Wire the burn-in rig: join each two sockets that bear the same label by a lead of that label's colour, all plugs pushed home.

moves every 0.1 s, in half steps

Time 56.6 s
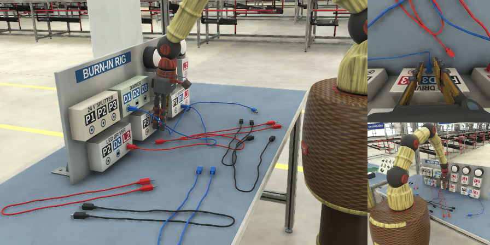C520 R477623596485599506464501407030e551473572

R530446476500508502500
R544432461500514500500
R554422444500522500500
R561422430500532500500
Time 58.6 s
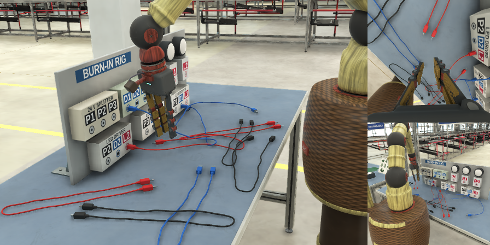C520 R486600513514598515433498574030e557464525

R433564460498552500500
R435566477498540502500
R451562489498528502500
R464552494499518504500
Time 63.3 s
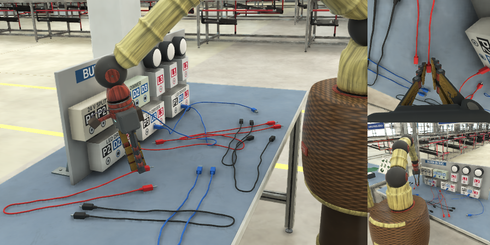C520 R467620508518598509454500589014e538491522

R512392536500478498500
R515388544500472498500
R518394557500462498500
R521402570502454500500
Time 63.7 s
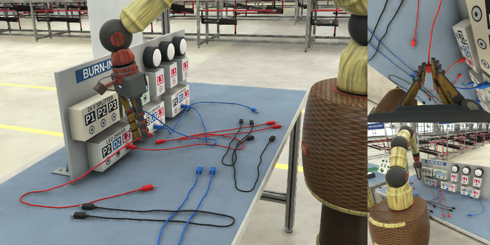C520 R470598518515598512435500576014e546475526

R526420586500444500500
R529440599500436498500
R533468608502430498500
R533486608502428498500
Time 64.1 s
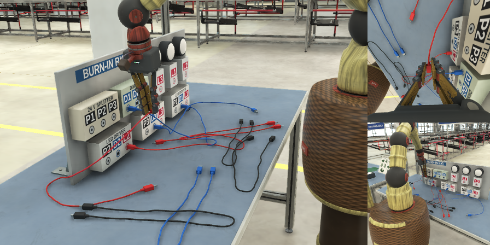C520 R476589537508598518408500540014e556462535

R534496606502428498500
R534498606500428500500
R535500606500428500500
R535498608502428500500
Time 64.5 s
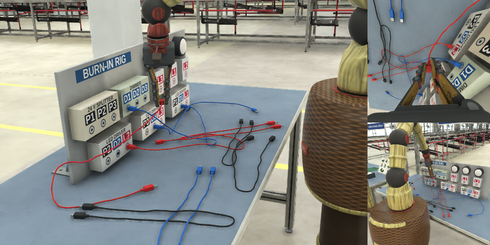C520 R483589559498598519401500490014e565454544

R533498608502428500500
R534502606502428500500
R534512604502428498500
R534526604502428498500
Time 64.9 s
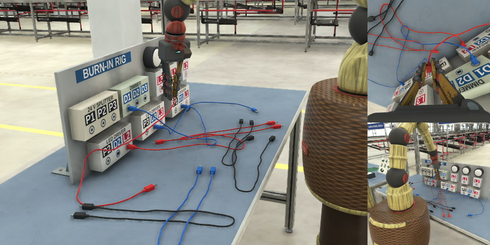C520 R489591580489598516418500442014e572450555

R529546597500434500500
R530568587500440500500
R523588571502450500500
R520598556502458500500
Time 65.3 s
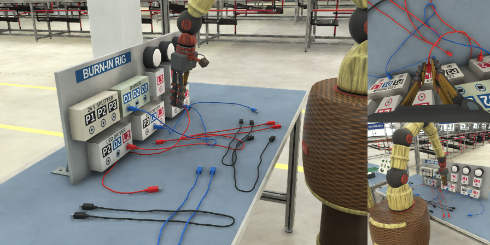C520 R494606597484598509447499415014e569455567

R512596546502468500500
R503584540502474500500
R495564530502482500500
R487544522502488502500
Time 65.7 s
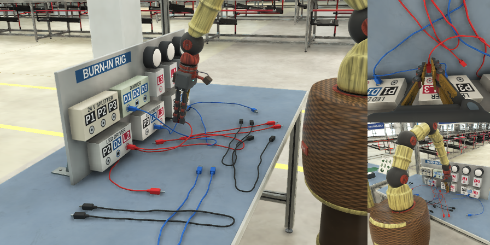C520 R494623605482598507461499408014e562466577

R481520512
R480504508
R483496504
R487494505
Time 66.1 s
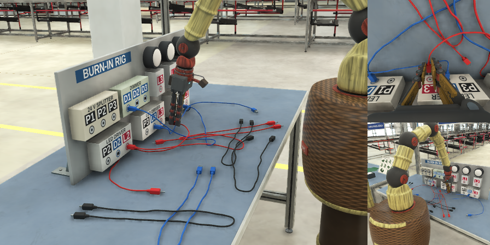C520 R490625607481598507463500407014e559470578

R491496502
R495496503
R498496502
R498496500
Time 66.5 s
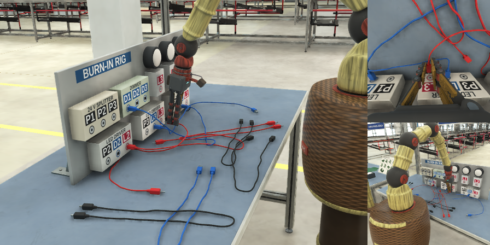C520 R489625608481598507463499407014e558471579

hold
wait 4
R503496497
hold
R501496496
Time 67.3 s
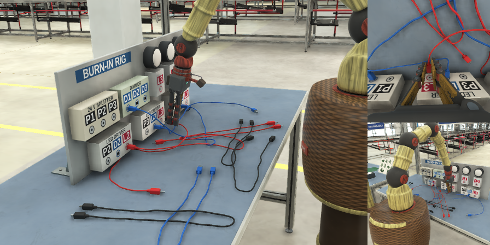C520 R488625608481598507463499407014e558471579

hold
hold
R502496498500498500500
R500496498
R496494499
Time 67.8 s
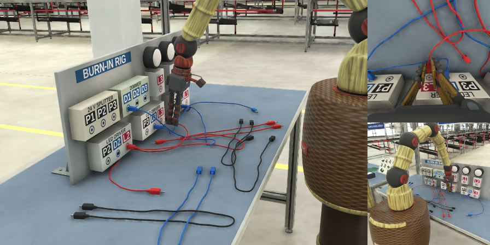C520 R488625607482598507463499407014e558471579

R494494499502498500500
R492494498
R492496498
R491494502
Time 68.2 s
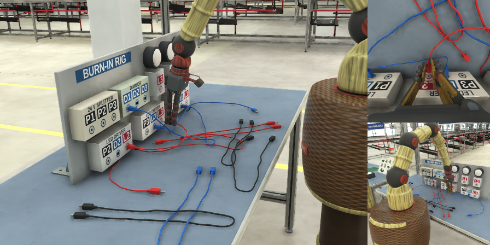C520 R486624607481598507464500407014e557472578

R491496504
R491494504
R489496502
R487496501
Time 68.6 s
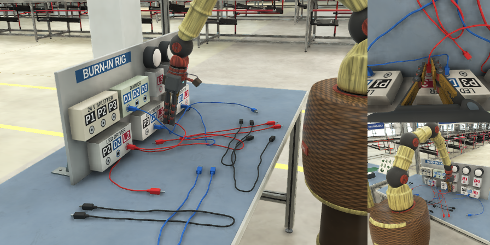C520 R485624608482598507464500407014e556473579

R487496503
R483496504
R483496504
R480494506
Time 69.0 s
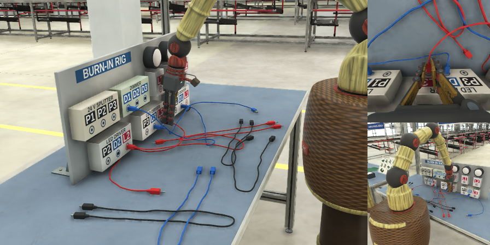C520 R484625609483598507464500407014e555474579

R476494507
R474494508
R469494509
R467494511
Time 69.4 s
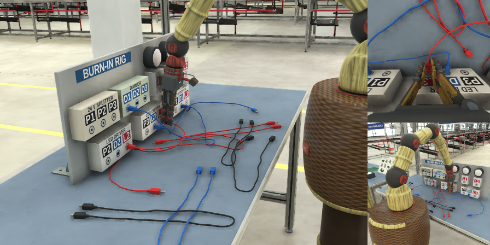C520 R483625609485599506464500407014e554475579

R465492511
R500498500500500500500
hold
hold
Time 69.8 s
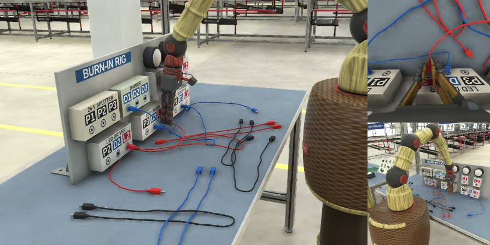C520 R482625609486599506464501407014e554475579

hold
hold
hold
R500498500501500504500
R498496500502498509500
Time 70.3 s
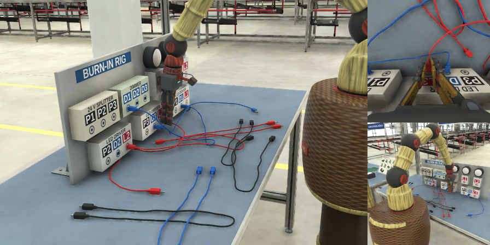C520 R483625609486599506464500407014e554475579

R496494499504498511500
R494494501504498509500
R489492504
R485492505
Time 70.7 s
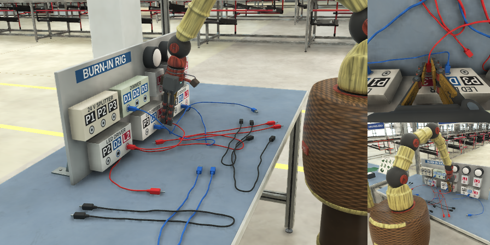C520 R483625609482598507464500407014e555474579

R482492506501500504500
R478492507
R475492509
R471492510
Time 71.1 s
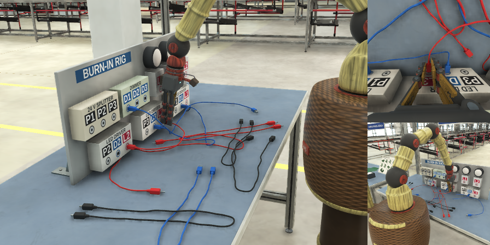C520 R483625609483598506464500407014e554475580

R469492511
R464492512
R462492514
R458492515
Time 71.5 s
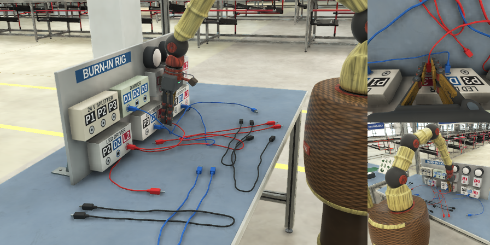C520 R482625609485599506464500407014e553476580

R455492517
R498500502500500500500
hold
hold
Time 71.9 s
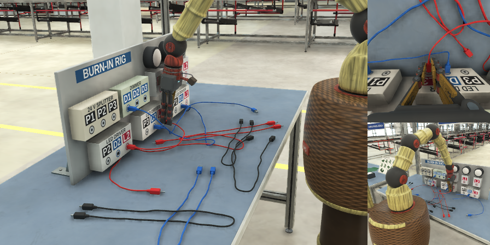C520 R482625609486599505464500407014e554476580

hold
hold
hold
R500500502502500502510
R500498500502500502506
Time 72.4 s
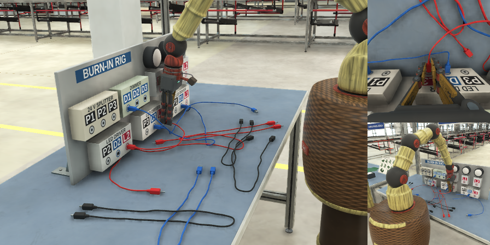C520 R482625609486599505464500407014e554475580

R502498500
R502496498
hold
hold
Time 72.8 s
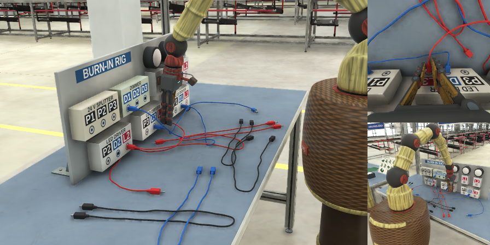C520 R482625610486599506464500407020e554475580

R502496498
hold
R505494497501500504500
R507494495503500507500
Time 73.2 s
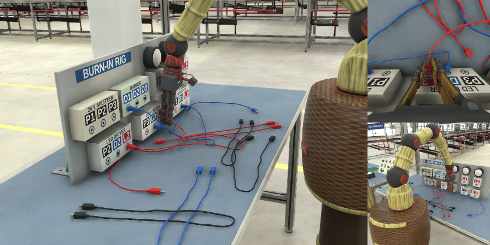C520 R482625609484599506464500407020e555474579

R509494496503500507500
R510494494503500507500
hold
hold
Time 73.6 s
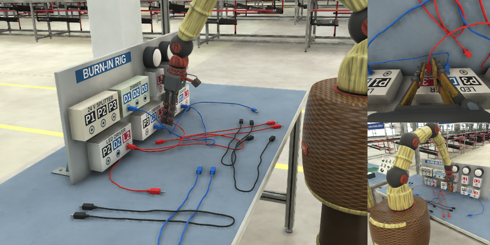C520 R484624609480598508464500407020e557472579

hold
hold
hold
R502496498500500500480
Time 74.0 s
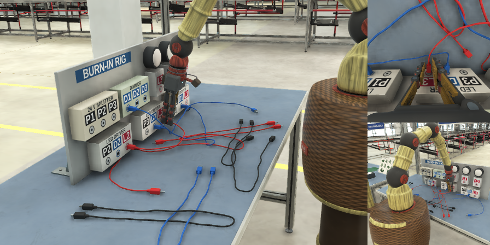C520 R484624609480598508464500407020e557473579

R500496498500498498500
hold
hold
hold
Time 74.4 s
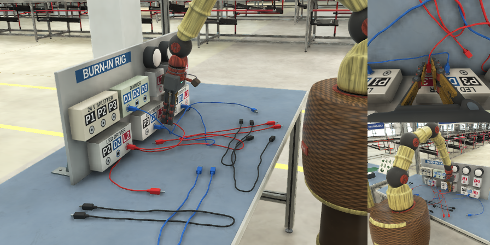C520 R483624609481598508465500406014e556473579

hold
hold
hold
R500496498498502502500
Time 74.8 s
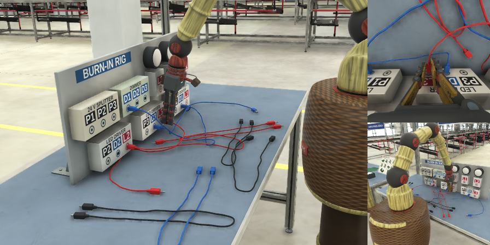C520 R483624609481598508465500407014e556473579

R498496498
R494496499
R492496500502500502500
R487496503
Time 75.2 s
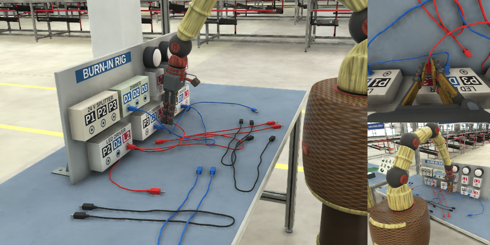C520 R483624609481598507464500407014e556473579

R483494504
R480494506501500504500
R476494507503500507500
R474494508
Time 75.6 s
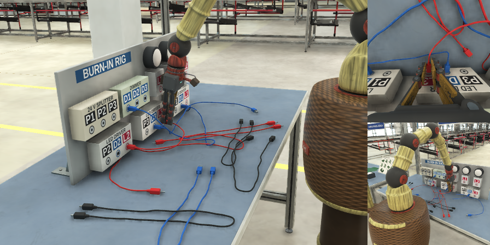C520 R483624609482598507463500407014e555474579

R472492508502498509500
R472492508
R471492510
R469490509504500509500
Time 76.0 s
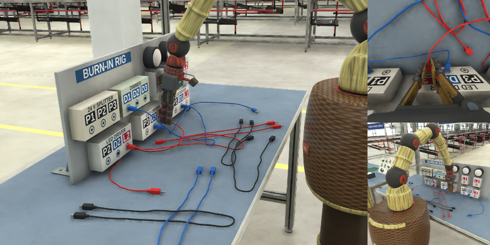C520 R482624610482598507464500407014e555475580

R467490511
R462490512
R460490514
R456490515
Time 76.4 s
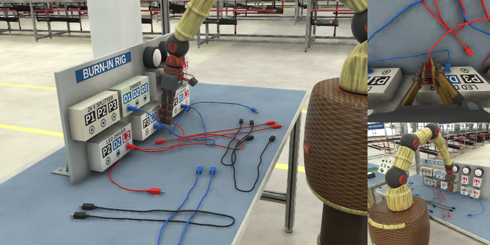C520 R482624610482598507463500407014e554476580

R500500502500500500500
hold
R500500500
hold
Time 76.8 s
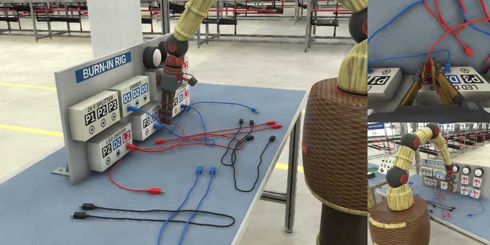C520 R482624610483598507464500407014e554474579

hold
hold
R502496498500500500500
hold
hold
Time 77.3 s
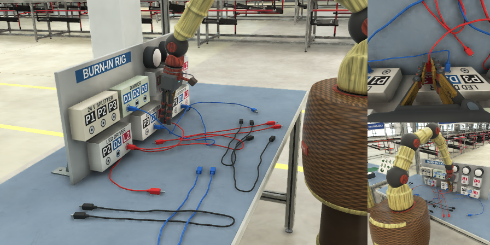C520 R482624610483598507464500407014e555474579

R504496499
R504496499500500500516
R502498498502500502500
R502500500
hold
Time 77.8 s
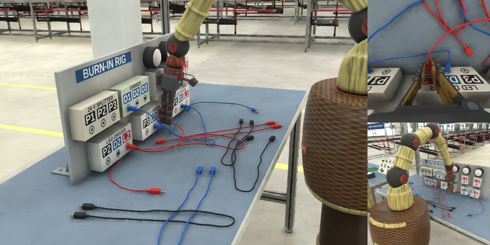C520 R482625610482598507464500407017e555474579

R500498500500502500500
hold
hold
hold
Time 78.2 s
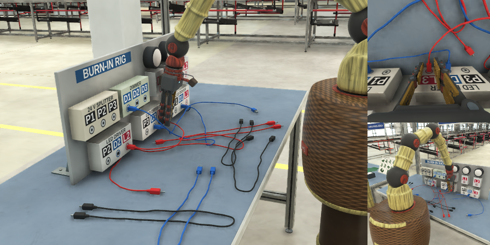C520 R481625610482598507463500407030e555474579

hold
hold
R505498497
hold
hold
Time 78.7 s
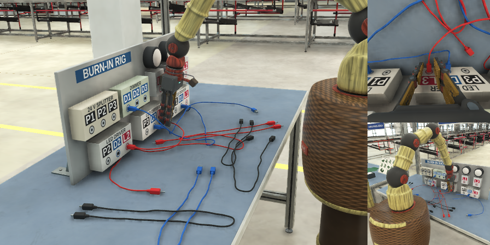C520 R482625610482598507463500407030e555474579

hold
R505490497
R509480496
R518464492500506500500
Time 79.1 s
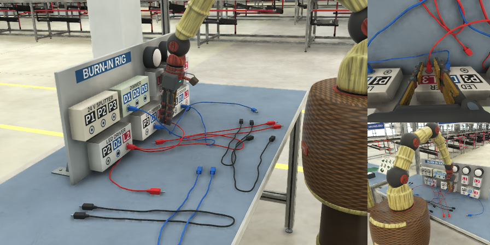C520 R483623610482598507463500407030e556473579

R529444488500518500500
R544440485500532500500
R561454491500550502500
R580476498500564500500
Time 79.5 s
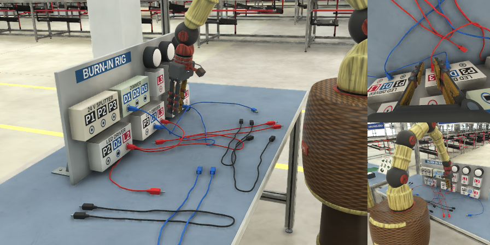C520 R493613608484598512439499421030e563463575

R595490505500572500500
R605496509498572500500
R612498511498572500500
R614496511500572500500
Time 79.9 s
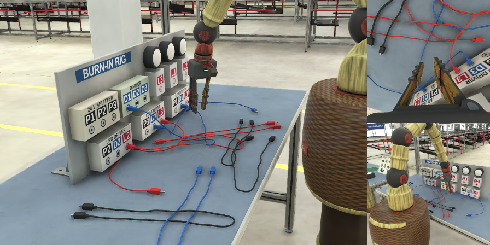C520 R514613610491598517408499460030e572458574

R617498510500572500500
R616498512500572500500
R616500512500572498500
R614498511500572498500
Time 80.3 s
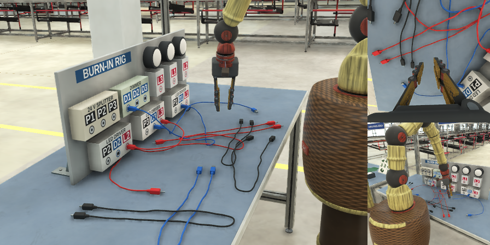C520 R535613612499598519400498503030e583455573

R617498510500572498500
R616498512500572498500
R617500510500572498500
R615498509500572500500
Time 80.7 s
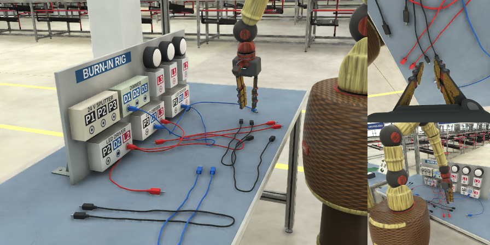C520 R561613614510598516417499556030e593453574

R613498509500572498500
R601498508500570498500
R580500508500566498500
R556504505500558498500
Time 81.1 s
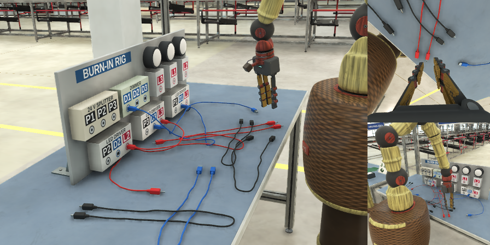C520 R580614616516598510453499588030e602452576

R528514502500548498500
R509522498500536498500
R500522498500520500500
R500518498
